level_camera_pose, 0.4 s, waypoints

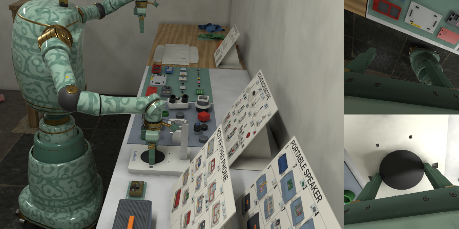R -51 796 1254, 0 100 0, -3 0 -100, 93. L -160 532 2192, 0 100 0, 10 0 -100, 110. Base. Camera 826, 1 44 90, 100 -3 0
R487699563500600500497500400093 L460633798500600500510500400110 B500500500

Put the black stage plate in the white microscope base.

R487699563500600500496500400106
